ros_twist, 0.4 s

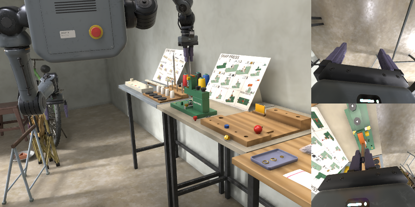R 346 -516 1082, 0 0 -100, -12 99 0, 15. L 469 220 821, 0 0 -100, 0 100 0, 94. Base. Camera -1126 -71 1268, 95 -16 -26, -19 -98 -7

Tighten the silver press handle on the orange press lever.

right_twist: {linear: {x: 0.000, y: 0.000, z: 0.000}, angular: {x: 0.00, y: 0.00, z: 0.00}}
right_gripper: {position: 0.026}
left_twist: {linear: {x: 0.000, y: 0.000, z: 0.000}, angular: {x: 0.00, y: 0.00, z: 0.00}}
left_gripper: {position: 0.094}
cmd_vel: {linear: {x: 0.000, y: 0.000}, angular: {z: 0.000}}
